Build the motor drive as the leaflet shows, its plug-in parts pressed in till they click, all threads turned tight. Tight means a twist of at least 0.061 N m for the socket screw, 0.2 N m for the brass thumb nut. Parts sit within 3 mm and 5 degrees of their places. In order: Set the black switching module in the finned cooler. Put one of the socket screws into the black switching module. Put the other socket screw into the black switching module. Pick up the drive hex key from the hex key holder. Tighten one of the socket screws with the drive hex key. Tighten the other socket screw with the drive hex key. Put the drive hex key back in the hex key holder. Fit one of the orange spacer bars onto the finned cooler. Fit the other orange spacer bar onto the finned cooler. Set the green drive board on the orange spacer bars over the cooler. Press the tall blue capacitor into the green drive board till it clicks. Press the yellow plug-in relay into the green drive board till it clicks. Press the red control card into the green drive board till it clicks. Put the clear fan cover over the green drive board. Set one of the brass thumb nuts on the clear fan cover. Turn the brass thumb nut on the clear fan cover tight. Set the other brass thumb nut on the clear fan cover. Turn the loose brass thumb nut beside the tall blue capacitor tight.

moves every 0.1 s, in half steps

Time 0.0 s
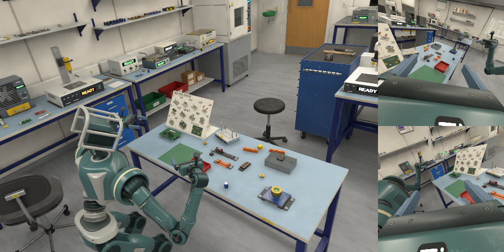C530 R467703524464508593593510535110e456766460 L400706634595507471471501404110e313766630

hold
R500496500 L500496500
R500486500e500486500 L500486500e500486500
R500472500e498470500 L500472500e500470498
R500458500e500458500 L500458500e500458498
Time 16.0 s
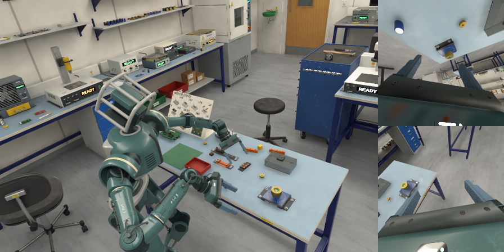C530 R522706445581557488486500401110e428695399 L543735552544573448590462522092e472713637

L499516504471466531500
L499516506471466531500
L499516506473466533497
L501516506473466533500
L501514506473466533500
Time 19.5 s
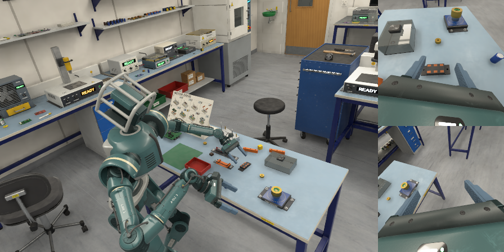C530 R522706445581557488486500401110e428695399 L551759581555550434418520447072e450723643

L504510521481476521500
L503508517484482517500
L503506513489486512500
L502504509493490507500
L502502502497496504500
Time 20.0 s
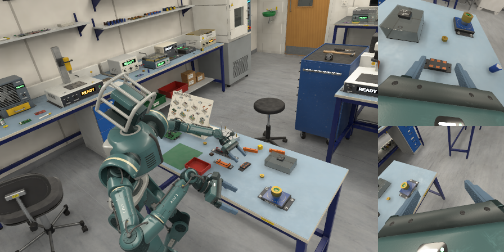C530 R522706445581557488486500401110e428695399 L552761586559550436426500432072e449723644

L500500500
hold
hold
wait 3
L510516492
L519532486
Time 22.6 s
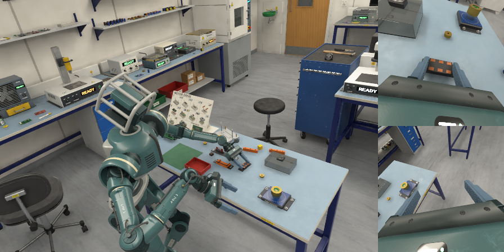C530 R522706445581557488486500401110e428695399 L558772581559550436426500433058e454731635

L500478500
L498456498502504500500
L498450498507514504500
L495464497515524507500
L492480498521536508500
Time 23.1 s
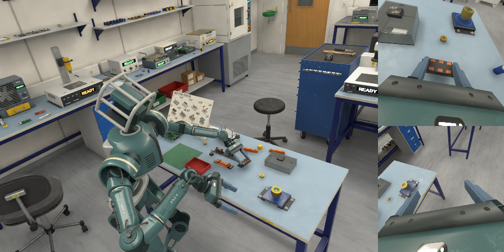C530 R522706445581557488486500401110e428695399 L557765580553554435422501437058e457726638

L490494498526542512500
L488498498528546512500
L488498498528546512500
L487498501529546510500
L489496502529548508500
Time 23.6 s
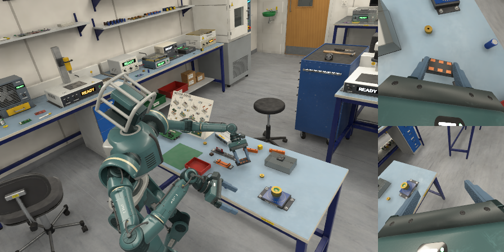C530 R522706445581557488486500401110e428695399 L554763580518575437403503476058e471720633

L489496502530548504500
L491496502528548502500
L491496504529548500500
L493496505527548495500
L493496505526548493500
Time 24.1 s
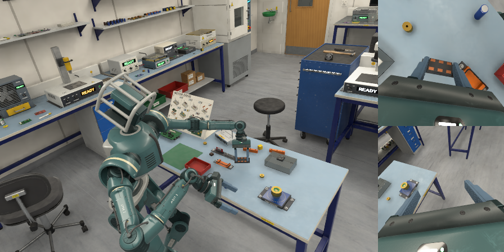C530 R522706445581557488486500401110e428695399 L552762581494590456402503521058e482715625

L495496503524548493500
L497494504522548494500
L495492503520550494500
L495492503516552491500
L498492502512554490500
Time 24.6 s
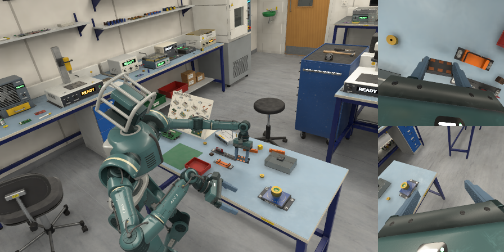C530 R522706445581557488486500401110e428695399 L551761582486596477418501558058e488711620

L498492502507554493500
L498492502506554493500e511484496
L498492502505554495500
L498492500503556495500
L496492499503556496500
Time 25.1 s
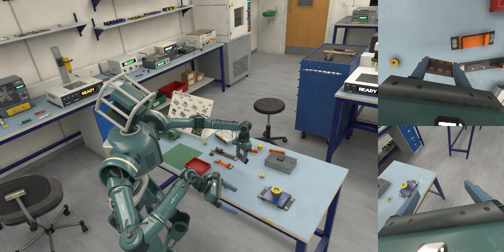C530 R522706445581557488486500401110e428694399 L550759582484598493460501592058e490708618

L498490500503556496500
L498490500500554498500
L498492500500554500500
L498492500500556500500
L498490500500556500500
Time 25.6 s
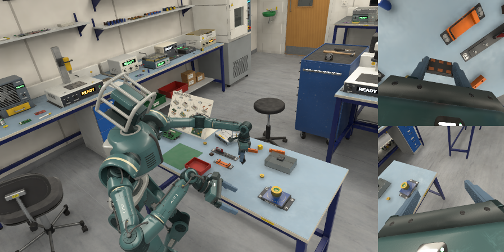C530 R522706445581557488486500401110e428694399 L549757582485599502509500600058e491706617

L498490500500556500500
L498492500500556502500
L498492498500556502500
L498492498500554500500
L498490498500554500500
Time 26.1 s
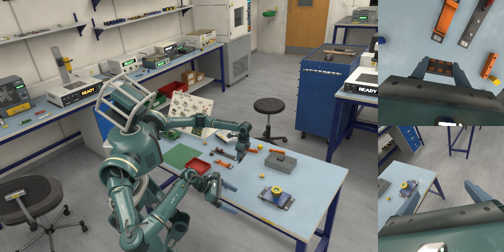C530 R522706445581557488486500401110e428694399 L549755582487599509556500583058e492705617

L500492500500556500500e500486508
L500490500498556500500
L500490500498556500500
L498492498500556500500
L498492498500556500500
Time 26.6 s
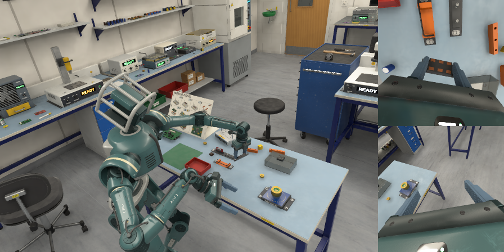C530 R522706445581557488486500401110e428695399 L549753582493599514589500545058e492702619

L500490498502554500500
L500490498502554500500
L500492498504556501500
L500492498506556499500
L500490498507554497500
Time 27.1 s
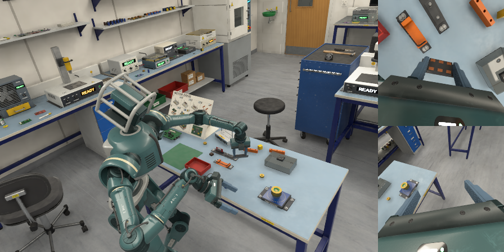C530 R522706445581557488486500401110e428695399 L549751581500598518600500501058e491701620

L500490498509554498500
L502490500511554498500
L502492498511554494500
L504490499514552491500
L504490499515552489500e492484517
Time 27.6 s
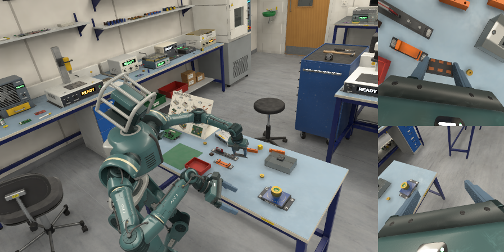C530 R522706445581557488486500401110e428695399 L549749581517595525586498450058e490699623

L504490499517550485500
L504490499518548481500
L505490497517548479500
L507488495515548479500
L505488495515548477500
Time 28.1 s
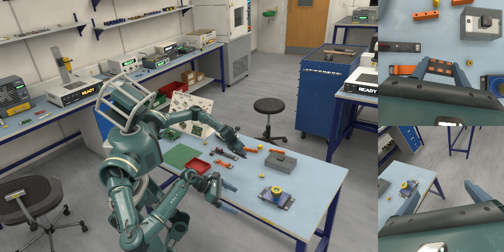C530 R522706445581557488486500401110e428694399 L551747581541587527559497419058e486696629

L505488495514546474500
L506488493510546473500
L506488491508546473500
L506488491506546471500
L504486491504546470500
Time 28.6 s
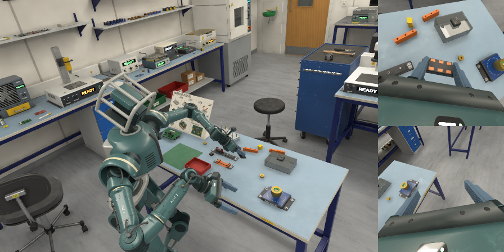C530 R522706445581557488486500401110e428694399 L552743579571570509516497401058e478695639

L502488490502544472500
L500488490501540474500
L500492492501532478500
L499492494502526482500
L501494494500518488500
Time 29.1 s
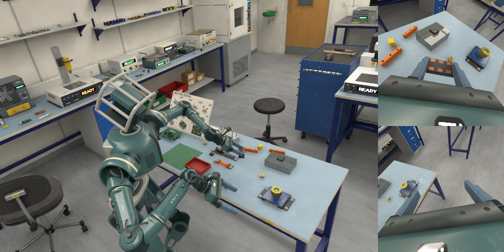C530 R522706445581557488486500401110e428694399 L553741577583554486485499401058e468693646

L501496496500512492500
hold
hold
hold
L500498500 B500500504
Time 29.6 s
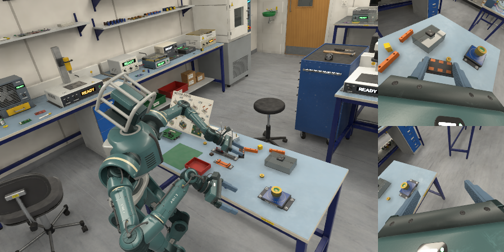C530 R522706445581557488486500401110e428694399 L553741576584550480477500403058e467693647

B502499516
B504497532
B505496548
B506495560
B508494568
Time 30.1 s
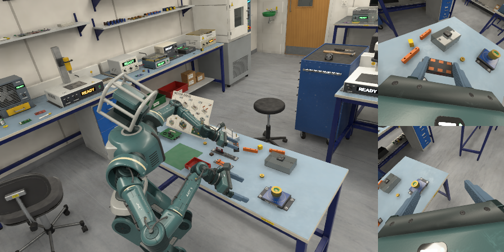C530 R535706462582557501501500400110e446694401 L546740596586550493493500400058e453693653

B509494571
B508494570
B507495563
B506496552
B504497538
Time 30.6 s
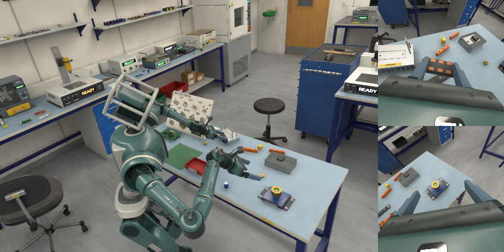C530 R550706491580557519523500403110e478694412 L530740623586550513515500401058e426693658

B502498521
hold
L500498500502500500500
hold
hold
hold
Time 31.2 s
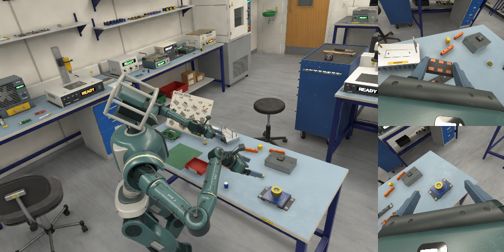C530 R551706493579557521525500403110e482694414 L529740626585550515517501401058e422693658

L496504520500494500500
L491510543500488500500
L483518570500482500500
L480522586500476500500
L478526596500472500500
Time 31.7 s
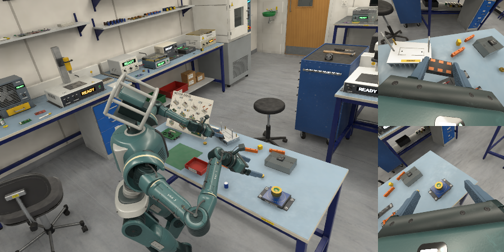C530 R551706493579557521525500403110e483694414 L526743636583550523526501404058e418692659

L482526598500472498500
L499528596500476500500
L521530588500482500500
L549532571500488500500
L566530558
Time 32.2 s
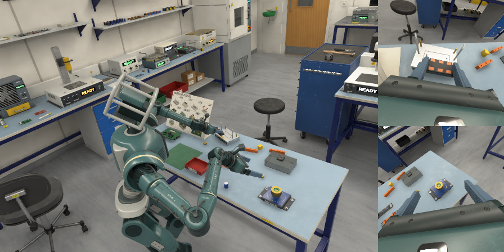C530 R551706493579557521525500403110e483694414 L527751660577550540546500411058e420695658

L571526543500498500500
L563524533
L543526519
L523526509
L508516502
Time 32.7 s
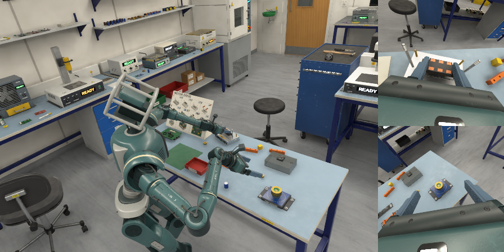C530 R551706493579557521525500403110e483694414 L542759670576550541547500412058e431701654

L502504500
hold
hold
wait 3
L498510502500498498500
L497518504501498496500
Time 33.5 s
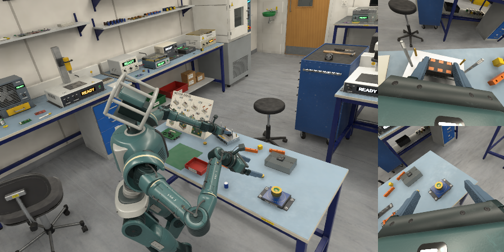C530 R551706493579557521525500403110e483694414 L542761670576550542548500412058e432702654

L497522504
L498516502
L498508500
hold
L500504500
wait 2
L500502500
L500502500500500500510
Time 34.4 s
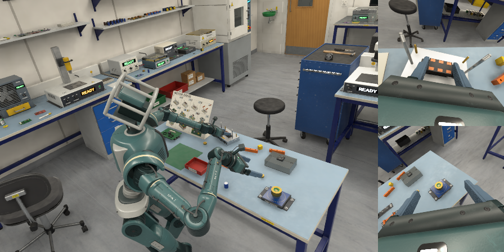C530 R551706493579557521525500403110e483694414 L541763671577549542548500412058e432704653

L500500500500500500507
hold
hold
L498498500
L493486496
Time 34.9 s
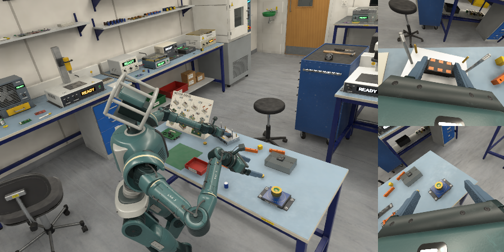C530 R551706493579557521525500403110e483694414 L541763671577549542548500412065e432704653

L485470493
L480456490
L478454487
L482462488
L487474493
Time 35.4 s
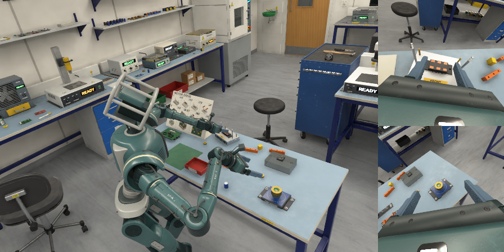C530 R551706493579557521525500403110e483694414 L536753668577549542548500412065e426698656

L493488496
L498496500
L500500500e504492501
hold
hold
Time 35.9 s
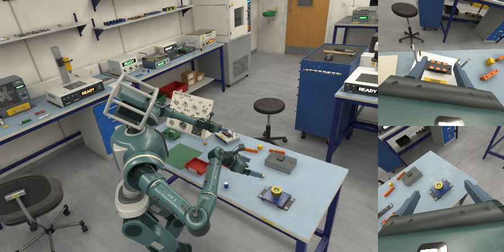C530 R551706493579557521525500403110e483694414 L536752668577549542548500412065e425696657

hold
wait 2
L503490496493494503497
L506478493487486505493
L509460486476478507500
L510454482469470510493
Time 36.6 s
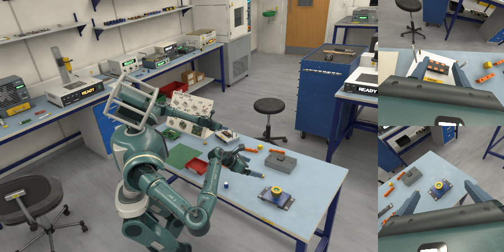C530 R551706493579557521525500403110e482694414 L536749667573553543554495416058e427695657

L510458471465466513500
L508474461462466517493
L506496450461466519500
L502512441461466521493
L498520430462468525500
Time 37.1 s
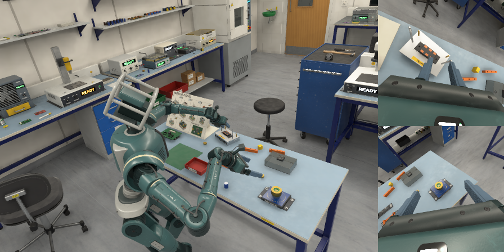C530 R551706493579557521525500403110e483694414 L538743657551576540577480440039e439694653

L494518419462472527493
L492522409461474531500
L490528402463476531493
L486542399465480532500
L483554405469484530497
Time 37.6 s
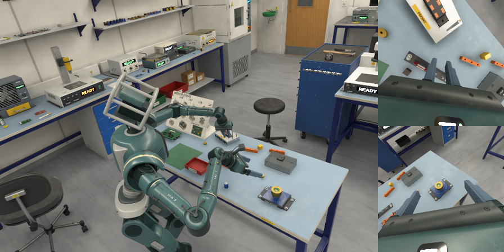C530 R551706493579557521525500403110e483694414 L536750631518597517594488469023e454697644

L484554419474488527500
L489544434479490520500e528516471
L493532454485494513500
L496520471490496508500
L497510487
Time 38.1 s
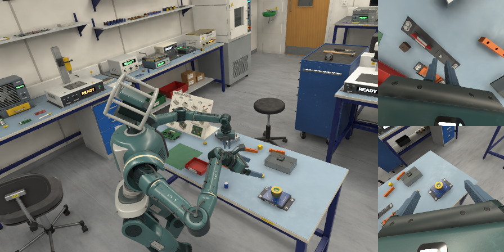C530 R551706493579557521525500403110e483694414 L533760617501600501597499477020e461701637

L499504496
L500500500500500500500
hold
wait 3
L500516502
L500532500
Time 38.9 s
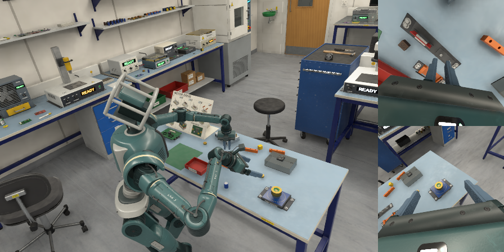C530 R551706493579557521525500403110e483694414 L533762615500600500598500478020e461702637

L498544500
L498544500
L498538500
L500528498
L500516498498500498500
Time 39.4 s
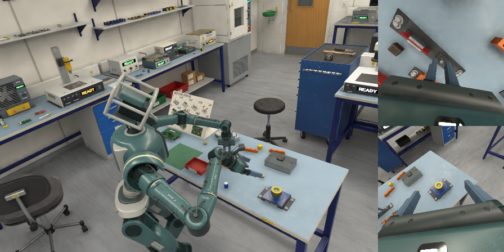C530 R551706493579557521525500403110e483694414 L533772615500600500598500478020e461706635

hold
hold
L500500500500500500496
hold
L500500500500500500496
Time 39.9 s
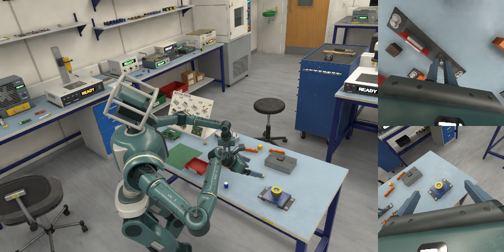C530 R551706493579557521525500403110e483694414 L533773615501600499598499478016e461706635

L500500500500500500496
hold
L500500500500500500497
hold
L500500500500500500497
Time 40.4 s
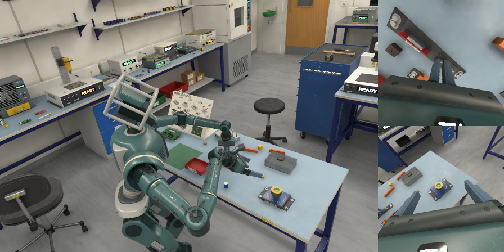C530 R551706493579557521525500403110e483694414 L533773615501600499598499478008e461706635

hold
hold
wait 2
L500486500
L500470500
L500454502
